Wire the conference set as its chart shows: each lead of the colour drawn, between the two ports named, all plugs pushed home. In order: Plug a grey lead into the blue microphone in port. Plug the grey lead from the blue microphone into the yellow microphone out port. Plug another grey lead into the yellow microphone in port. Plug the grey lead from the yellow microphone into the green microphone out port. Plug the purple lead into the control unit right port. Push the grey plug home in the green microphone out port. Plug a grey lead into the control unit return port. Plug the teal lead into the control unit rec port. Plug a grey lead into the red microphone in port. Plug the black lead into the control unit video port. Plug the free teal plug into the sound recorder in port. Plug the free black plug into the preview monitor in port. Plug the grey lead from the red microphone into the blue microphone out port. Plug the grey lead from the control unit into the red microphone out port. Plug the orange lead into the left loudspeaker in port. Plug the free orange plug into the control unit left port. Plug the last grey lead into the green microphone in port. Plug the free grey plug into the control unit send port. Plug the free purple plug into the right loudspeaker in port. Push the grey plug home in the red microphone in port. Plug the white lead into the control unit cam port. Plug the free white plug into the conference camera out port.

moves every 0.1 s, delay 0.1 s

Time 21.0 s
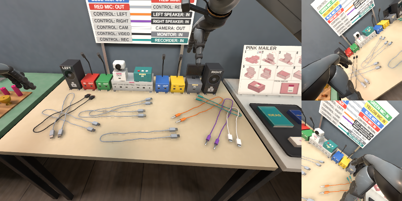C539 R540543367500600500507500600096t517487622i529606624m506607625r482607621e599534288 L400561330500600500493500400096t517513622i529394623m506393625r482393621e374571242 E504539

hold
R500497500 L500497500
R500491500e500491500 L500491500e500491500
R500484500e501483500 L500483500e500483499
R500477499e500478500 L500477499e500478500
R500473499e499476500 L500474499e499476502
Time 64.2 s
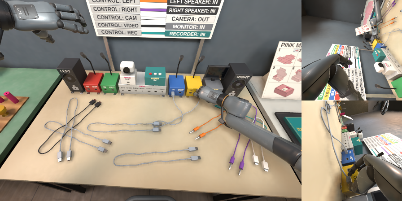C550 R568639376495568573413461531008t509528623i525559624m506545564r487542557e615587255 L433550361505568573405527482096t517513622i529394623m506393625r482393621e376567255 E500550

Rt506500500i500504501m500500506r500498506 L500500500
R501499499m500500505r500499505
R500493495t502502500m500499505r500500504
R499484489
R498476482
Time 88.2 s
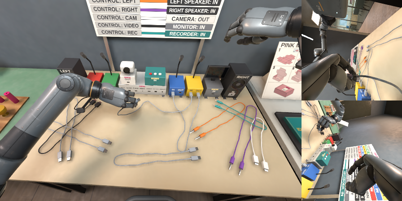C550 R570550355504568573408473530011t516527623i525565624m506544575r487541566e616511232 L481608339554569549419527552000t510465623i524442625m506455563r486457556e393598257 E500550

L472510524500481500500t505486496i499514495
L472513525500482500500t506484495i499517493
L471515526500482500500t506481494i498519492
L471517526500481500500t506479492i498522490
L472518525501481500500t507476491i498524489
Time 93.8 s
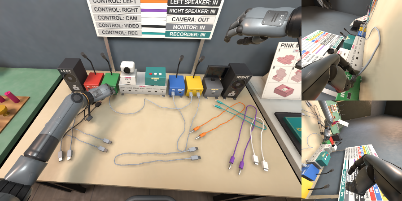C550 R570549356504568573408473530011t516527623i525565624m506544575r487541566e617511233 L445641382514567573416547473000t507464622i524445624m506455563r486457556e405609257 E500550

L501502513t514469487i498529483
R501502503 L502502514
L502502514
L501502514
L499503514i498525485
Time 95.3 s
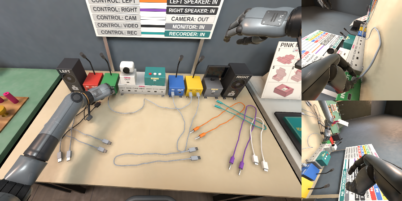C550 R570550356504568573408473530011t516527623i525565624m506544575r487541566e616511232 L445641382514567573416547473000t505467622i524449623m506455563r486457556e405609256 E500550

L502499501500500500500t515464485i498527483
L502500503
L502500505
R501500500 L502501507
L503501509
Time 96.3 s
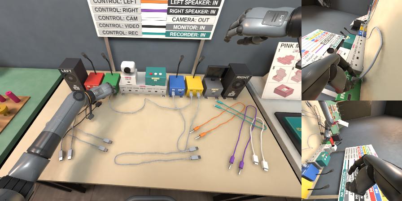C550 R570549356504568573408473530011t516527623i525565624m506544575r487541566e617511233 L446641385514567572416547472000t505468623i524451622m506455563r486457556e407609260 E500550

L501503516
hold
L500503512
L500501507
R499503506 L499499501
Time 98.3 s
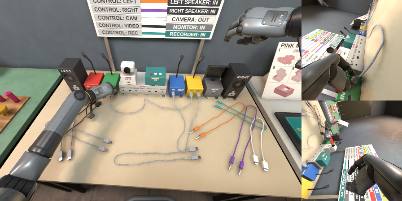C550 R570549356504568573408473530011t516527623i525565624m506544575r487541566e617511233 L446641385513567573416547472000t505468623i524450623m506455563r486457556e407609260 E500550

L502503516
L502503517
R501503507 L502504517
hold
R501504507 L502504516
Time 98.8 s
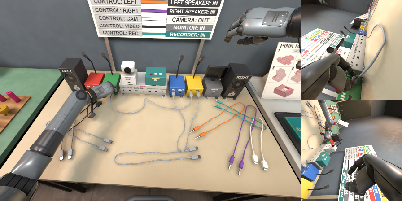C550 R570549356504568573408473530011t516527623i525565624m506544575r487541566e617511234 L447641387512567573416546471000t506468623i524450623m506455563r486457556e407609262 E500550

L501502511
L501500505
R500503506 L501500502
L501499501
R499500501 L501499501
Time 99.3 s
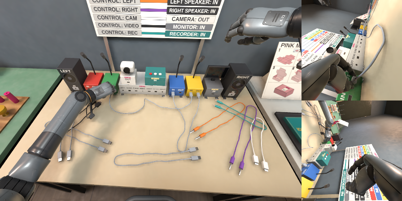C550 R570549355504568573408473530011t516527623i525565624m506544575r487541566e617511232 L446641384512567573416546471000t505468623i524451623m506455563r486457556e406609258 E500550

R500500501
R500501501 L501499501
hold
R500500501i500501500
Rt500496501i500506502
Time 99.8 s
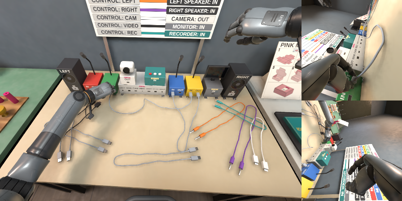C550 R570550355504568573408473530011t516527623i525565624m506544575r487541566e617511232 L446641384513567573416547472000t505468623i524450623m506455563r486457556e406609258 E500550

R500500500t500484502i502519503
Rt500471501i503531501
Rt501468498i503532497
Rt500474496i502522496
Rt500486497
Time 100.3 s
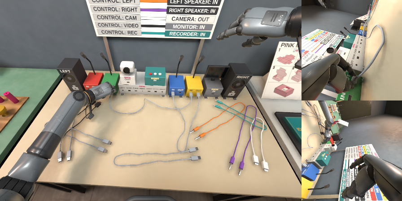C550 R569550356504568573408473530052t517501625i528595626m506544575r487541566e617511232 L446641384513567573416547472000t505468623i524450623m506455563r486457556e406609258 E500550

hold
R501500499 L501499500
hold
R501501499500499500500t500509502i499493502 Lt512472490i498520488
R503510494500492500500t501514502i499487502 Lt504490498i499507497
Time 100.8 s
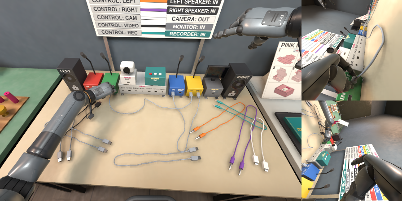C550 R570550355504568573408473530071t516487622i529606624m506544575r487541566e617511232 L446641384513567573416547472000t505468623i524450623m506455563r486457556e406609258 E500550

R506519489500485500500t500516498i498485500 L501498500t500501500i500499500
R507524486500482500500t500512494i499489497 L501491495i500499500
R507525486500481500500t500511488i499491491 L499483489t500501500i500498500
R506525485500481500500t500512487i499489485 L498477481t501501500i500498500
R505525485500481500500t500511490i499489487 L497472476t505504500i501492501m500501504r500501503
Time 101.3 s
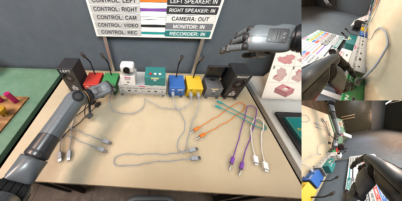C550 R571559350485568572404474505040t517508618i527586622m506544575r487541566e619516232 L446637382514567573416547473002t504470623i524449623m506455563r486457556e404608255 E500550

R506525486500482499500t500510495i499490493 L497464476500500501500t508504500i501489501m500502507r500502506
R507526487499482499500t500507498i499490498 L497458479t509502500i501490501m500501508r500503507
R507526487499481500500t500505499 L496453485500501502500t507500501m500500506r500501506
R506525488500481500500i499495500 L496451491i500497501m500499505r500500505
R506525488500482499500t500501500i500496500 L496449494500501502500
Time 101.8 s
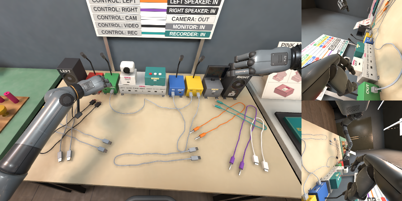C550 R574573342462568563408474471018t517522608i526569609m506544575r487541566e623524238 L445616371513567573415545474011t514474623i525437624m506457571r487460563e396604246 E500550

R506524488499482499500t500501500 L496449495500501503500t501499500
R506523487499482500500t500502500 L496449495500501503500
R505523487500481500500t500504500 L496449494500501502500
R505523488500481499500t500502499i500497499 L496449494500501502500
R505522488500482499500t500501500i500499500 L496448494500501503500
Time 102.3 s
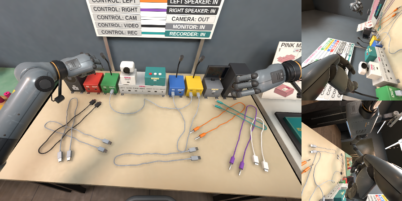C550 R576587334442568546423475441013t517526608i526565609m506544575r487541566e626537246 L442588367511567573412541475011t516473624i525435625m506456574r487459566e389595251 E500550

R505522488500482499500t500501499i500498499 L496449494500502503500
R505521488500481500500t500501500i500502500 L495449494500502503500
R505520488500481500500 L494452495500501503500e493478517
R505519488500482499500t500500501 L493456495500502504500e494479516
R504519488500482499500 L488467497501503507500
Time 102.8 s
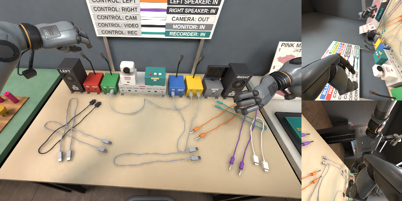C550 R578598327430567524449476417010t517528607i526565608m506544575r487541566e626549255 L440560365509568573410536477011t516473624i525435625m506456574r487459566e383583259 E500550

R504517488500481500500 L485480498501504509500
R504517487500481500500 L489490499500503506500
R504515487501482499500
R504515487501482499500
R503514487500481500500e494499515
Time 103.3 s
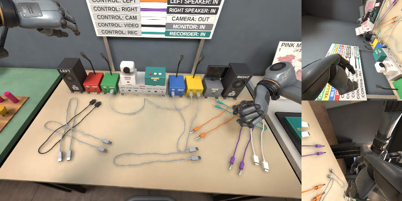C550 R580608318426568499480477405011t517528608i526565609m506544575r487541566e623556262 L435549364505568573405527482011t516473624i525435625m506456574r487459566e381575263 E500550

R503513487500481500500e494486517 L500500500
R503511487500481500500e493478519
R503510486500481499500e493478519
R503510486500481499500e492482516
R504511485500481500500e493487513
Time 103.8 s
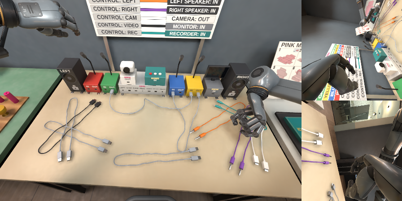C550 R582615310431568473515478404011t517528608i526565609m506544575r487541566e620549271 L435549364505568573405527482011t516473624i525435625m506456574r487459566e381575263 E500550

R504511485500481500500e493492511
R503513485501482500500e495497508
R503515485501482500500e497500505
R503518485500481500500e496503507
R503522485500482500500e494503509
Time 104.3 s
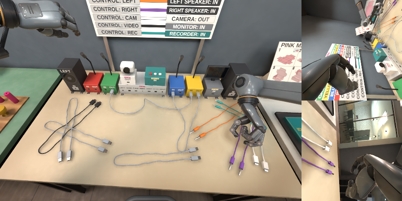C550 R584622301444568452548479415011t517528608i526565609m506544575r487541566e617546276 L435550364505568573405527482011t516473624i525435625m506456574r487459566e381575263 E500550

R503527486500486500500e493503511
R502529488500490500500e493508510
R502525491501493500500e495508507
R501519494501495500500e497507503
R500510497
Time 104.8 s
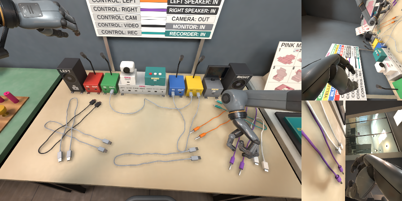C550 R586636294458568440567479429011t517528608i526565609m506544575r487541566e613549281 L435550364505568573405527482011t516473624i525435625m506456574r487459566e381575263 E500550

hold
hold
R500500500
hold
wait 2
R499506498
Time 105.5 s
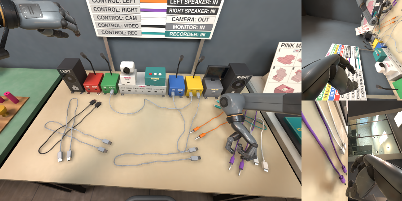C550 R586639293459568439568479430011t517528608i526565609m506544575r487541566e613551282 L435550364505568573405527482011t516473624i525435625m506456574r487459566e381575263 E500550

R497512496500501500500
R497515496
R497514497500501500500
R498512498
R499510499
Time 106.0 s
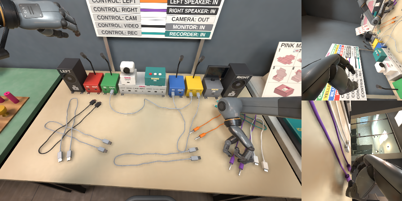C550 R585645291458568440568479429011t517528608i526565609m506544575r487541566e612555283 L435550364505568573405527482011t516473624i525435625m506456574r487459566e381575263 E500550

R500509499
R501510498500500501500t500503500i500498501
R502510498t500505500i500497501
hold
Ri500496501 L503499501
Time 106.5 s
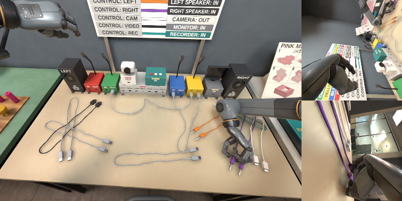C550 R585646292460568439567476429008t517530608i526566608m506544575r487541566e611557284 L435550364506568573405527482011t516473624i525435625m506456574r487459566e382576263 E500550

hold
hold
Rt500496500i500496501
Ri500496500
Ri500495500
hold
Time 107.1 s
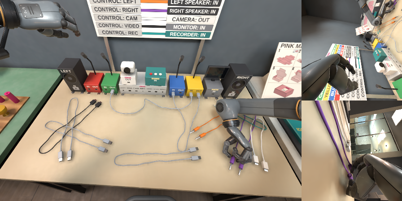C550 R586646292460568439566475429009t517529608i526564609m506544575r487541566e611557285 L435550364506568573405527482011t516473624i525435625m506456574r487459566e382576263 E500550

hold
hold
Ri500495500
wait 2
Rt500503499i500498499
Rt501505498i500497498m500500498r500500498
Rt501507498i500495498m500500497r500500497
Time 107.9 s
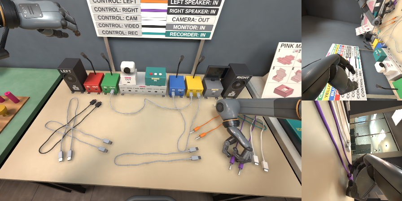C550 R586646292460568439566476429008t517529608i525562609m506544575r487541566e611556285 L435550364505568573405527482011t516473624i525435625m506456574r487459566e382575263 E500550

Rm500500497r500500497
Rm500500497r500500497
Rt500504499m500500497r500500497
R501500499i500497499m500500497r500500497
R501497499t502504499m500500497r500500497
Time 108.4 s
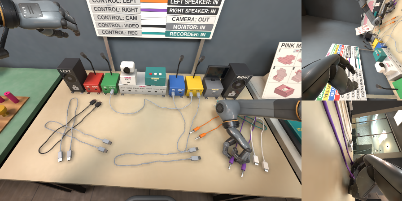C550 R585648291459568439567478429001t517534606i525559607m506544570r487541562e611557284 L435550364505568573405527482011t516473624i525435625m506456574r487459566e381575263 E500550

R501495499i500496499m500500497
R501494500t501502500i500497499m500500497r500501497
R500496500t501501501i500498500r500501498
Rr500501500
Rt501502499m500500501
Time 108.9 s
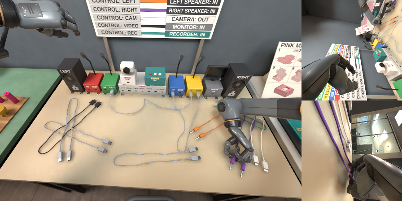C550 R585645291458568440567479429002t517533607i525559608m506544566r487542558e612555283 L435550364505568573405527482011t516473624i525435625m506456574r487459566e381575263 E500550

R500500500t500503499i500497499r500500502
R500498500t500504498m500500502
R500490500500501500500t501506498i500494497m500500501
R500480500t501509496i499491495m500500499r500500499
R501468500500502500500t502509496m500501498r500501498
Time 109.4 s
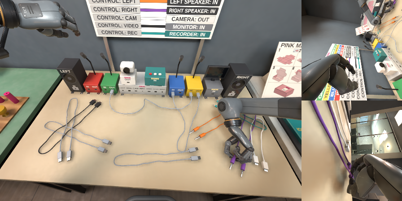C550 R585643291457568440567479429001t517534607i525558608m506544567r487542560e612554282 L435550364505568573405527482011t516473624i525435625m506456574r487459566e381575263 E500550

R500459500500504500500t502510496i499490495m500500497
R493456499500508500500t503512495i499488493m500500498r500501498
R484457499500512500500t503514494i499487492e508478485
R475468499499516500500t503516492i499485490
R469479499499518500500t504518491i499483489
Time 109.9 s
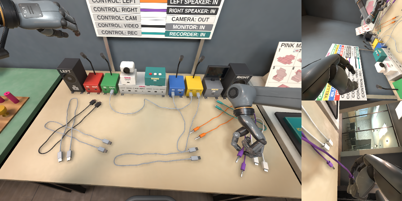C550 R581622291451568446558480421001t517534608i525558609m506544564r486543557e618542274 L435550364505568573405527482011t516473624i525435625m506456574r487459566e381575263 E500550

R466488499499519500500t504520489i498482487m500501499
R465493499499519501500
R465496499500519501500t505519489
R464497500500519500500
R464497503500519500500
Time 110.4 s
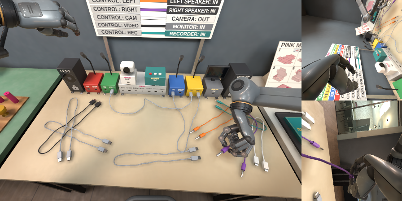C550 R562615292435568466528479406001t515535608i525558609m506545563r486543557e620540269 L435549364505568573405527482011t516473624i525435625m506456574r487459566e381575263 E500550

R465496506500519501500
R465494509500520501500
R465493512500520501500e500496499
R466492516500519501500e500497500
R465492519500519501500e500501501
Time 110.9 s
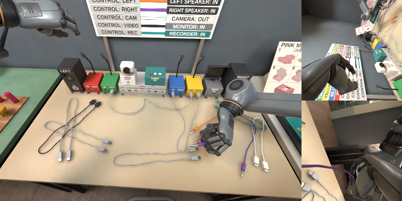C550 R543612297428568490494479403001t516535608i525558609m506545563r486543557e621540268 L435550364505568573405527482011t516473624i525435625m506456574r487459566e381575263 E500550

R466492520501519500500e499500502
R466491520501520500500
R467491520500520501500
R469493521500519501500t506519490i499481486
R473496522501519501500
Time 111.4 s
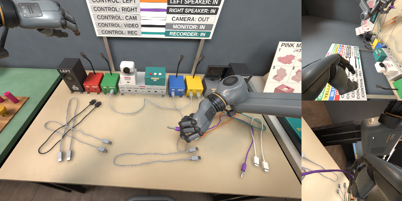C550 R525608309429568516460479411001t516535608i525558609m506545563r486543557e620540269 L435549364505568573405527482011t516473624i525435625m506456574r487459566e381575263 E500550

R478500522501520501500
R484503523500520501500
R490506523500519500500
R494509525501519500500
R496512525501520501500
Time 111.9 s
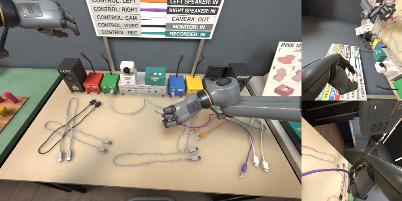C550 R515608322438568539432478430001t516534608i525558609m506545563r486543557e619542271 L435549364505568573405527482011t516473624i525435625m506456574r487459566e381575263 E500550

R498513525501520501500
R500514526500519500500
R500514526500519500500
R500514526501520500500
R501514527501520500500
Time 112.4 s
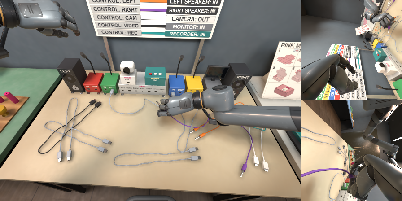C550 R515615337455568558412478458001t516534608i525558609m506545563r486543557e620550271 L435549364505568573405527482011t516473624i525435625m506456574r487459566e381575263 E500550

R501514527501520500500
R501514527501520500500
R502514527500520500500
R502514527500520500500
R502516528501520500500
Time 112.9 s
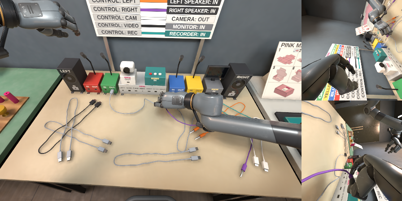C550 R516622351479568570403478491001t516534608i525558609m506545563r486543557e617569269 L435549364505568573405527482011t516473624i525435625m506456574r487459566e381575263 E500550

R502520529501519500500
R502525529500516500500
R502527525500511500500
R501527519
R501523513500502499500t506519490i499481485
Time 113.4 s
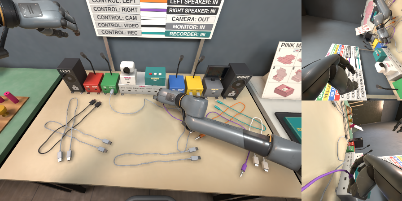C550 R517633366499568573404478519001t516534608i525558609m506545563r486543557e606590269 L435550364505568573405527482011t516473624i525435625m506456574r487459566e381575263 E500550

R501517509
R500511505t506518491i499482486
R500507503t504513494i499486490m500500499r500500499
Rt503509497i499490493
R500501500
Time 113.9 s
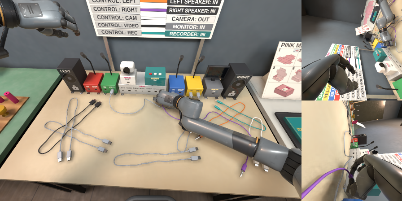C550 R518641371501568573404479521001t518534608i525558608m506545563r486543556e601595269 L435550364505568573405527482011t516473624i525435625m506456574r487459566e381575263 E500550

hold
Rt502509496m500500501
hold
hold
R499501502500498500500
R499502504500496500500
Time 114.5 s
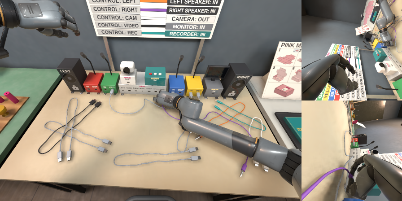C550 R518642371501568573404479520002t519533609i525557608m506545563r486543556e601596269 L435550364505568573405527482011t516473624i525435625m506456574r487459566e381575263 E500550

R499501505500497500500
R500500505
R500500506
R500500507
R500499505
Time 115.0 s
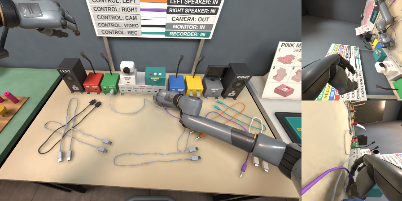C550 R517642374498568573404479517002t519533609i525557608m506545563r486543556e601594272 L435549364505568573405527482011t516473624i525435625m506456574r487459566e381575263 E500550

R500500502
R500500501
hold
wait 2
R501500503
R502499506
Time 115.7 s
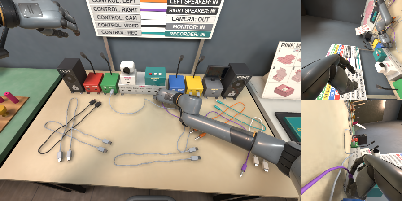C550 R518642375498568573404479517002t519533609i525557608m506545563r486543556e600593273 L435550364505568573405527482011t516473624i525435625m506456574r487459566e381575263 E500550

R502500507
R502501509t501511495i499489492r500500501
R502501510500500500500t501514494i499488492
R502502510t502516493i499486490
R502502511t502518492i499485490
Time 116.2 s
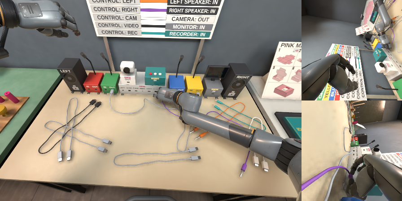C550 R518642378498568573404479517002t519533608i525557607m506545563r486543556e599592276 L435549364505568573405527482011t516473624i525435625m506456574r487459566e381575263 E500550

R502502513t503520490i499483488
R503503515t503521490
R503504516t502522488i499484491
R502504512
R502504510
